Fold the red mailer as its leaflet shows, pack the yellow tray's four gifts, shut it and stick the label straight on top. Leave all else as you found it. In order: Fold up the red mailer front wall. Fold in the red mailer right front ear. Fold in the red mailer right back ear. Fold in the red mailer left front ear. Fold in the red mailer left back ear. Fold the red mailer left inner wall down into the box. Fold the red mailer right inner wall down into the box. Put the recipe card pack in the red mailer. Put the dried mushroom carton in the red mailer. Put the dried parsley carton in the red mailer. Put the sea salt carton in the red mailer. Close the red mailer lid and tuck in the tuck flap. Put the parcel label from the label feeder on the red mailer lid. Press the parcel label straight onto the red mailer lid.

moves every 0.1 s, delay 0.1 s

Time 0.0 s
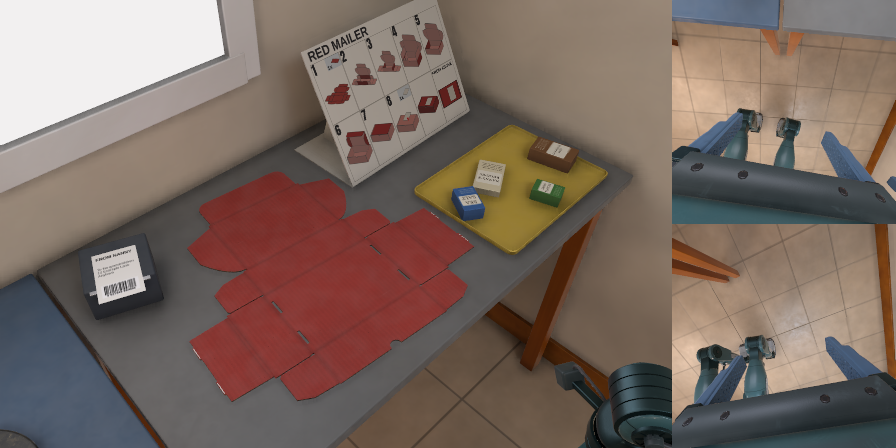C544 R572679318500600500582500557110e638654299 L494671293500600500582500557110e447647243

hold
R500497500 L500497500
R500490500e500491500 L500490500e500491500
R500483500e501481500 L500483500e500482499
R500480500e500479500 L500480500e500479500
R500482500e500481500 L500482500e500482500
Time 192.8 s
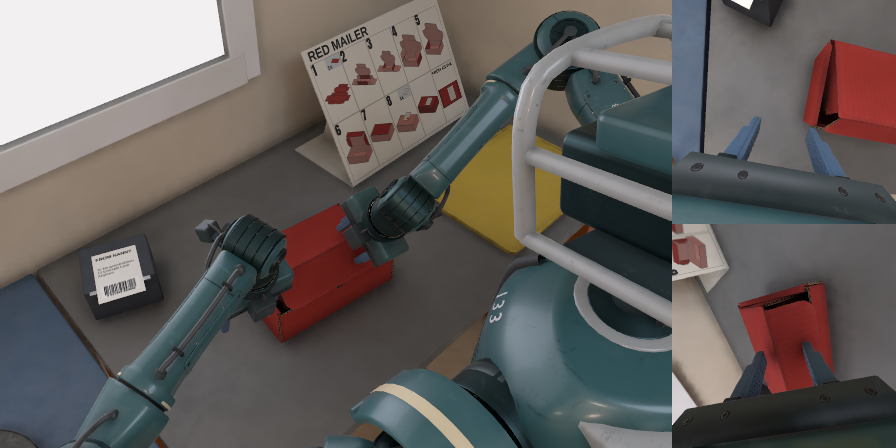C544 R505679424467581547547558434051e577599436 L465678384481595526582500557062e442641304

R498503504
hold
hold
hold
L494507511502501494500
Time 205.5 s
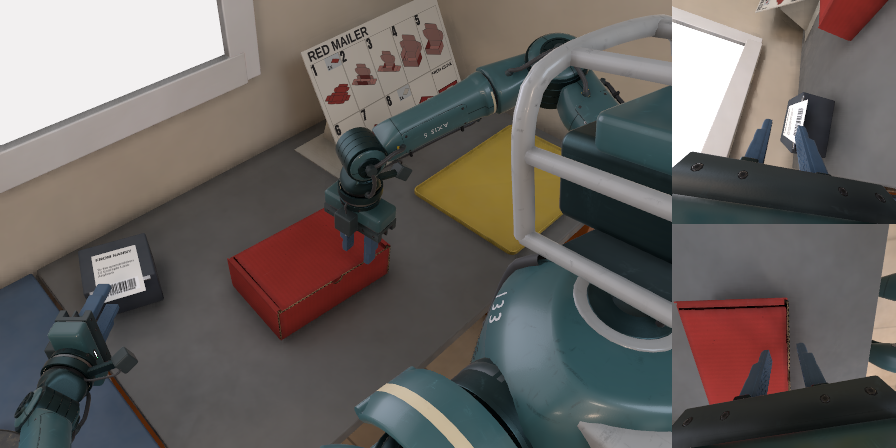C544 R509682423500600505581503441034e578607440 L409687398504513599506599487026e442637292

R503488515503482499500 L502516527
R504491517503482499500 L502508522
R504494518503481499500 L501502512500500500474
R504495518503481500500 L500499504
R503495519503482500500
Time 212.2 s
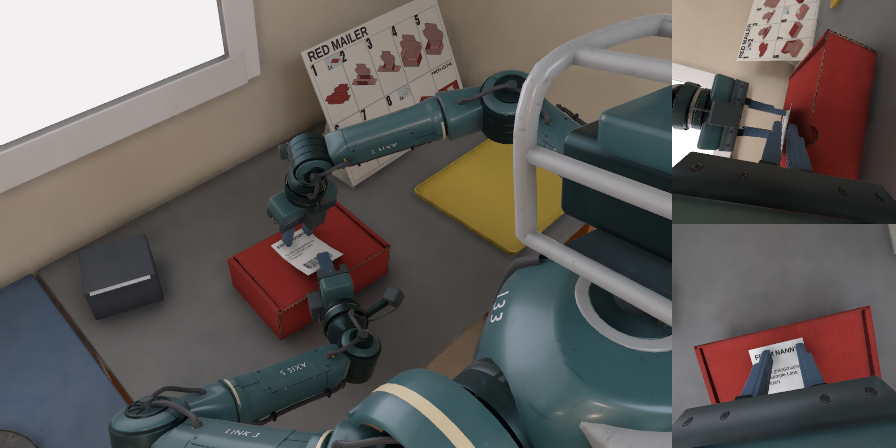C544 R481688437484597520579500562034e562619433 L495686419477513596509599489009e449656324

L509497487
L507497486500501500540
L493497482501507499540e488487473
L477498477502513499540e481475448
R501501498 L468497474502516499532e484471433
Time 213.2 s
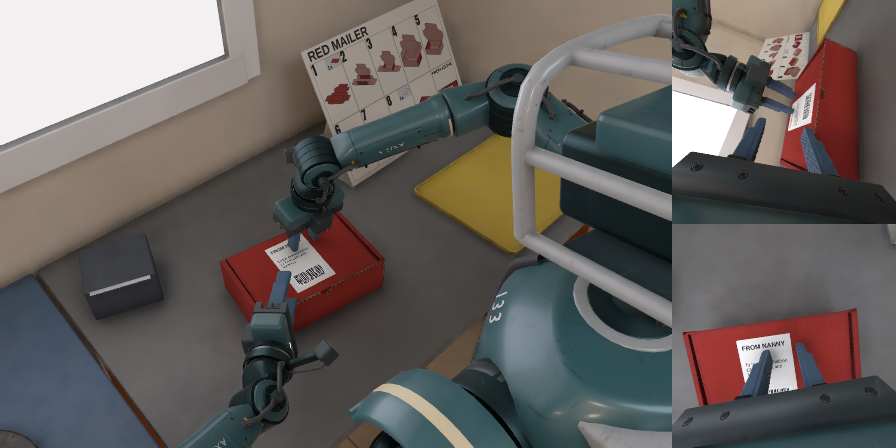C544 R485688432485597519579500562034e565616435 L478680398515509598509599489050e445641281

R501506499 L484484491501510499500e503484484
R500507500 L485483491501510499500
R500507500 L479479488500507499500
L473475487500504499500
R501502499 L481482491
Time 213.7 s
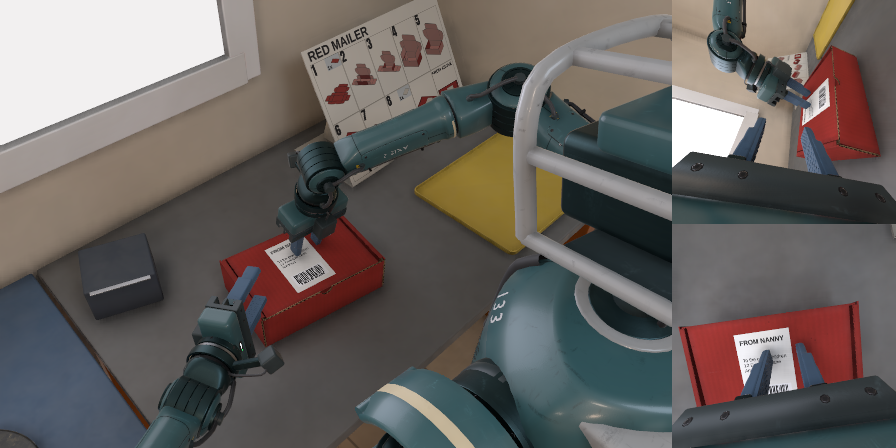C544 R485688432484597519579501562034e565617435 L466669391528508596508599489050e448632271

R502496497
R508496490 L500499500
R513499484 L501499500500500500500
R510506487500499500500
R503510495
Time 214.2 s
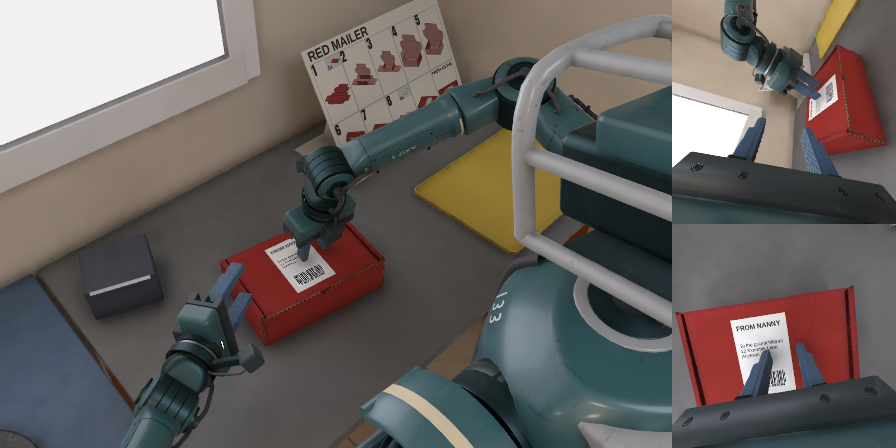C544 R490688427485597519578500562034e567615436 L465667391528508596508599489050e448631270

R500508500
R501506500
R501501499
R503496497
R508496490 L500500500
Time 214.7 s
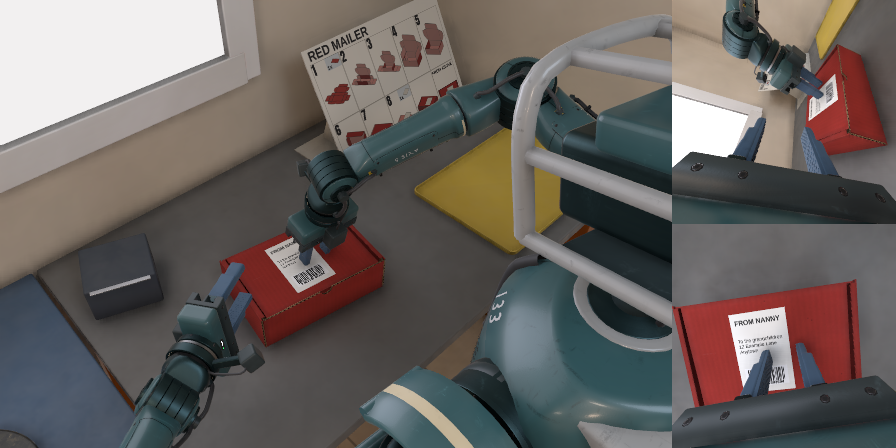C544 R490688426485597519578500563034e567615436 L464667391528508596508599489050e448631270

R512499484
R510505488
R504509495
R500508499
hold
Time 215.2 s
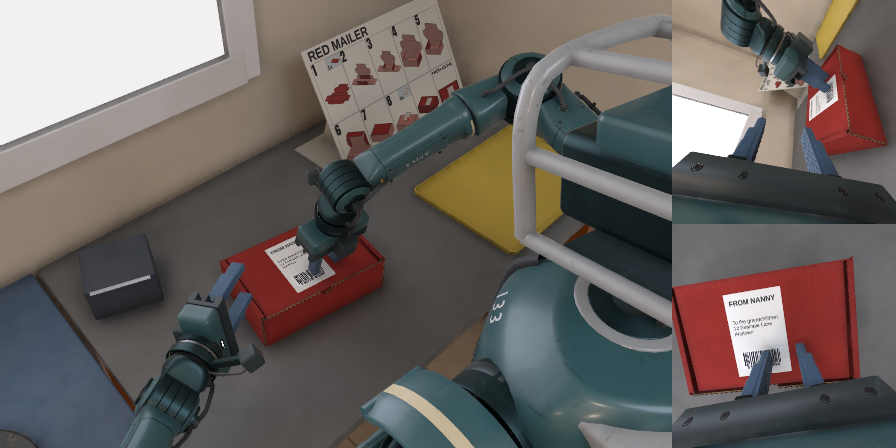C544 R494689421484597519578500562033e569614437 L465667391528508596508599489050e448631270

hold
hold
hold
L499500501
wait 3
R503487503500500499527
R508469506
R518465515e525478507
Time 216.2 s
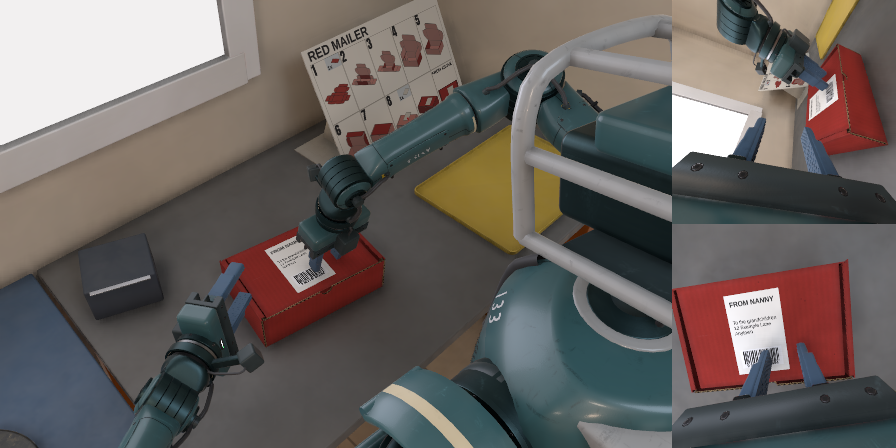C544 R495683422485597519578500562045e571610437 L464667391528508596508599489050e448631270

R530475523
R536483528
R537486529
R537487529
R538488529
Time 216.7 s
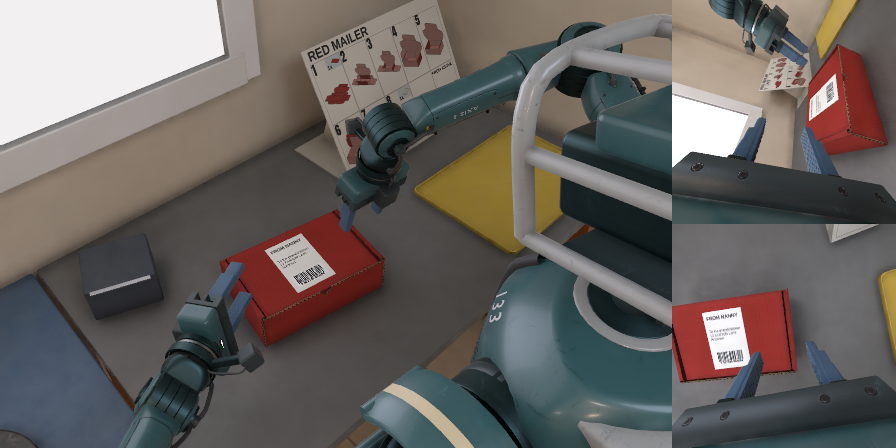C544 R514672437484597519578500563060e593605444 L464667391528508596508599489050e448631270

R538488529e543497505
R535488527e539497502
R521493516
R507498505
hold
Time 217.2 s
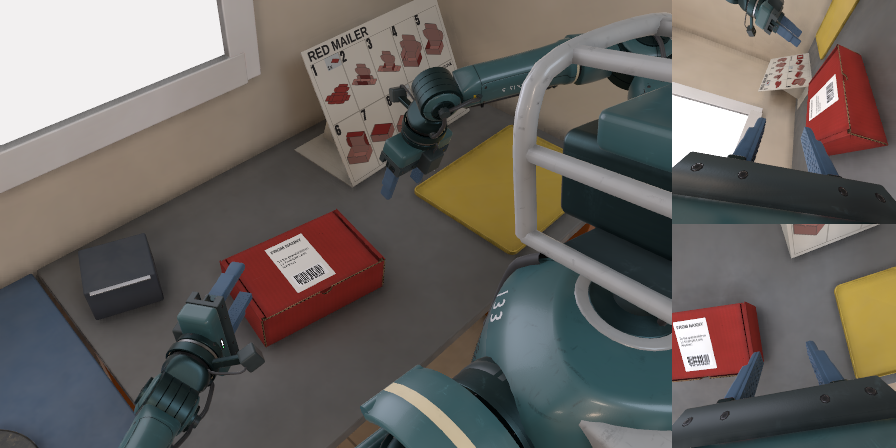C544 R528668447484597519578501563060e610605446 L464667391528508596508599489050e448631270

hold
R500500500500501500500 L500500500
hold
R489503496500501500474
R471509488500501500500
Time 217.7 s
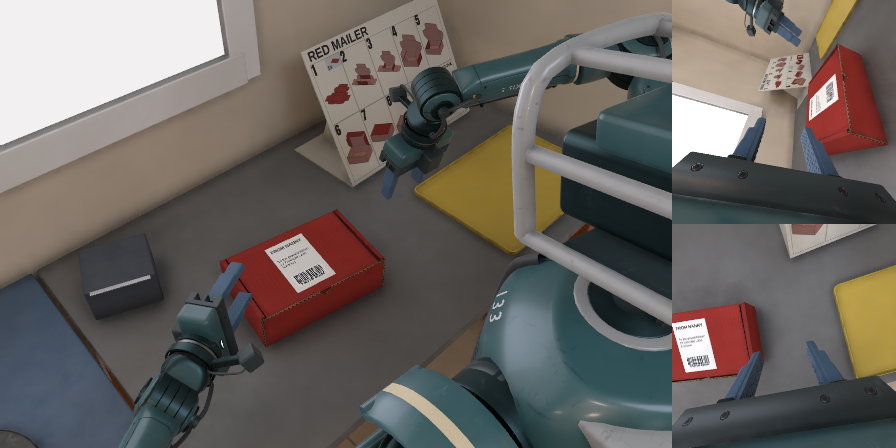C544 R526668446485597519579500562060e607604446 L464667391528508596508599489050e448631270

R458513481500502500500
R454513479500502500500
R455513480500502500500
R456513480500502500500e452505486
R455513480500502501500e454506483
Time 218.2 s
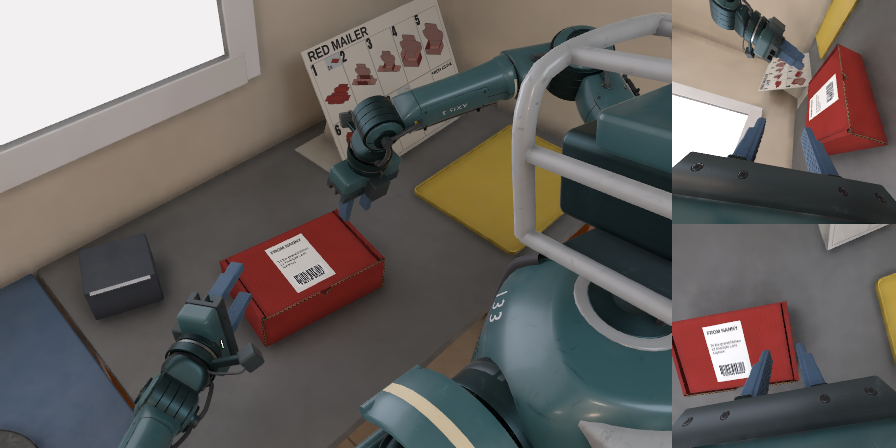C544 R500676435486597519581500558034e581607441 L464667391528508596508599489050e448631270

R455514480500503501500
R459519481
R464527481500502501500
R475529485501502501500
R489523493
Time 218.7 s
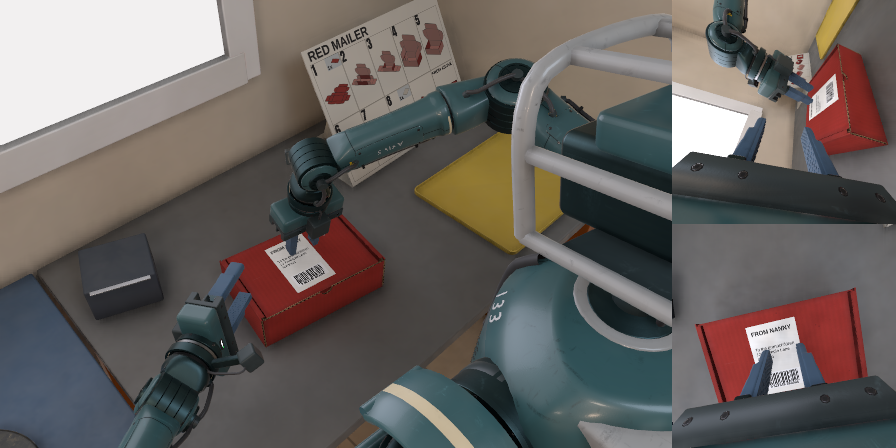C544 R482688425487597520584500555034e560616431 L464667391528508596508599489050e448631270

R498513499
R501507501
R502504501
R502498500
R506495494
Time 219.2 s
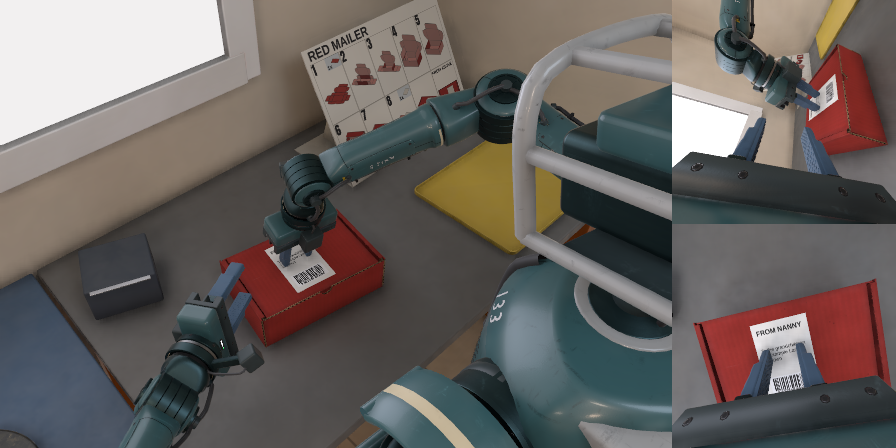C544 R482688425486597521584500555034e559616431 L464667391528508596508599489050e448631270

R511496485
R511502484
R505509492
R501510498
hold
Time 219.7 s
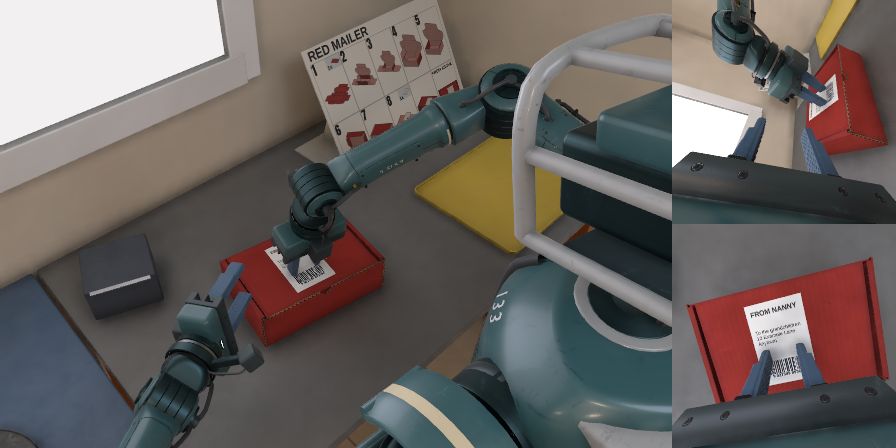C544 R485689420486597521584500555034e561615431 L464667391528508596508599489050e448631270

R501503499
R502497498
R505495492
R510496484 L500499500
R510503484
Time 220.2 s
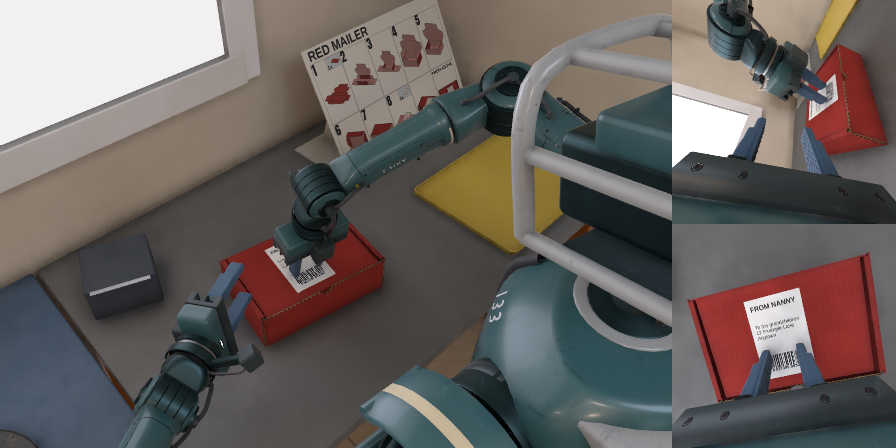C544 R488688416486597521584500555034e561613431 L464667391528508596508599489050e448631270

R505509492
R502510498
R501506500499500500500
hold
hold
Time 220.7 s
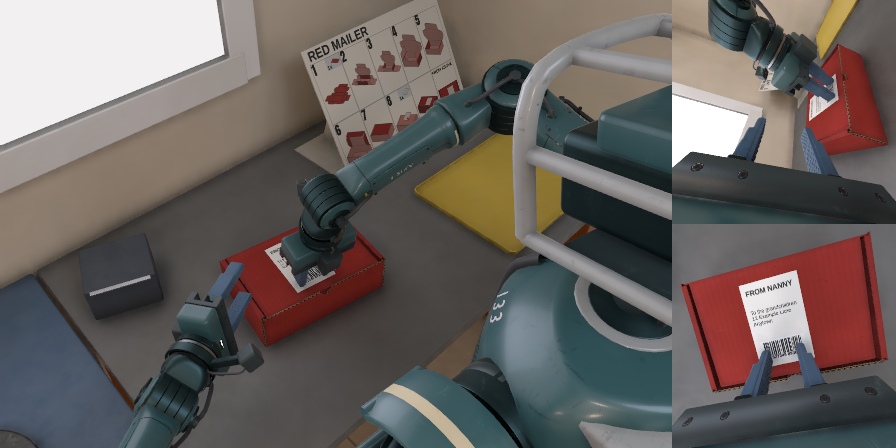C544 R489689414486597521584501555034e562614432 L464667391528508596508599489050e448631270

R504486502499500499526e505488500
R509468506e513479503
R520464515
R533476522500500500500
R539484527
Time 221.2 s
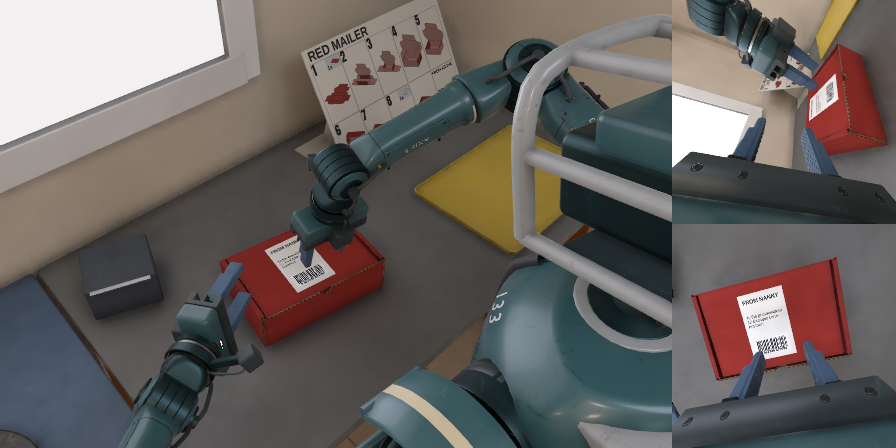C544 R498677420486597520584500555060e572606436 L464667391528508596508599489050e448631270

R541486528
R541486527
R541487527
R541488527e546495508
R538489525
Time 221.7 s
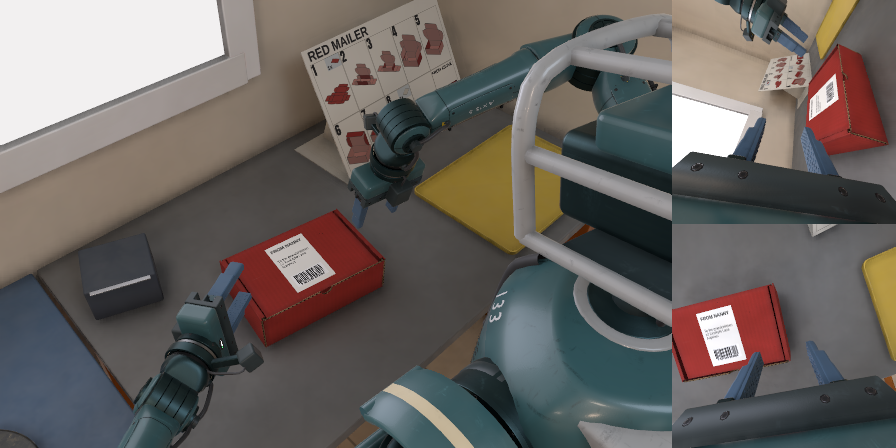C544 R520669435486597520583501555060e598602444 L464667391528508596508599489050e448631270

R523493516
hold
R500500500
hold
hold
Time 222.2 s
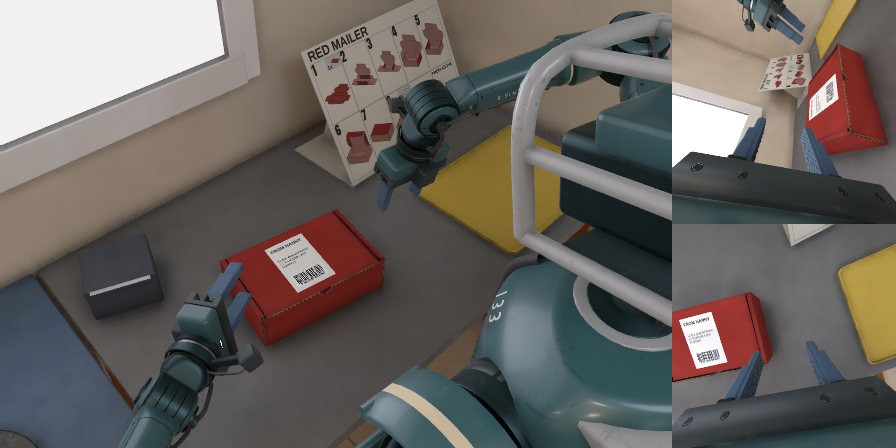C544 R526668439486597520583501555060e605602445 L464667391528508596508599489050e448631270

hold
hold
hold
hold
hold
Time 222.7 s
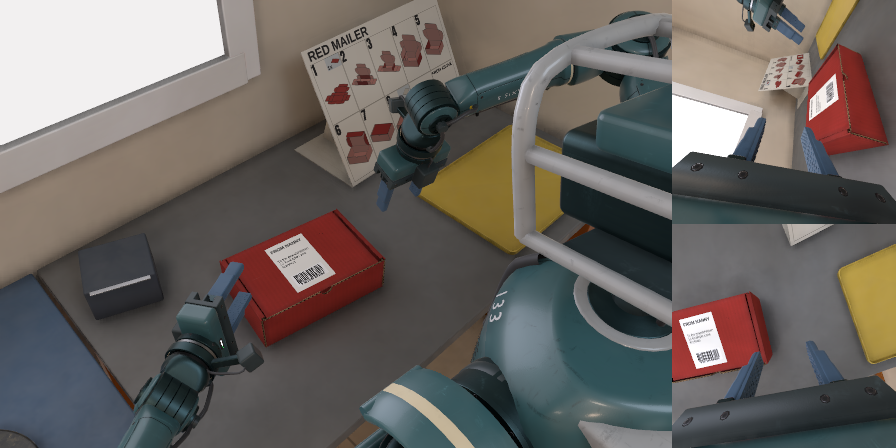C544 R526668439486597520583500555060e605602445 L464667391528508596508599489050e448631270

hold
hold
hold
hold
hold
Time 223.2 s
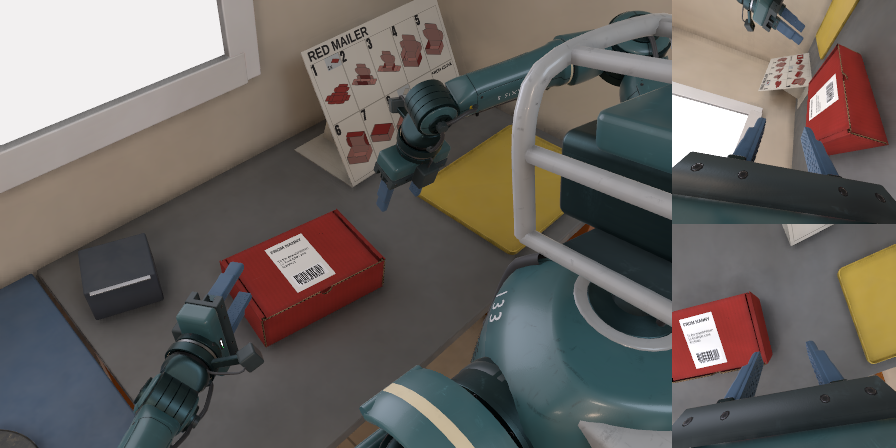C544 R526668439486597520583500555060e605602445 L464667391528508596508599489050e448631270

done
